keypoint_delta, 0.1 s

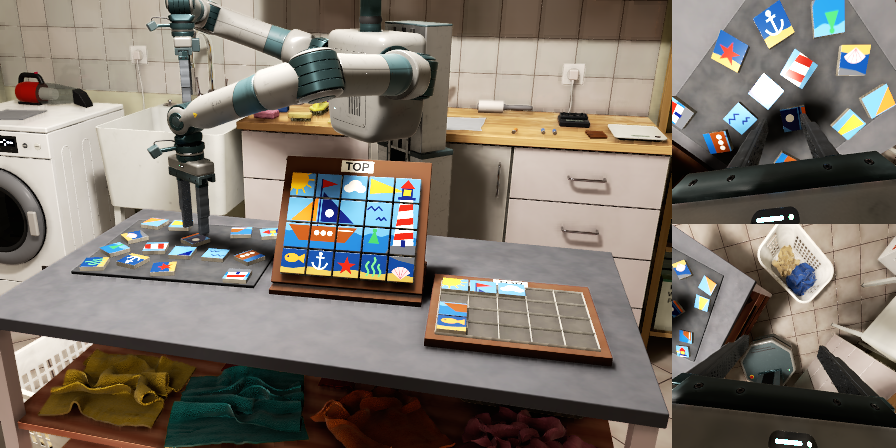R -434 310 1940, 0 100 0, -17 0 98, 128. L -335 550 1481, 0 100 0, -69 0 72, 60. Base. Camera 610, 0 35 94, 100 0 0

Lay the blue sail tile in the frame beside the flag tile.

R500500500 L491508521497500497502500502 B500500500
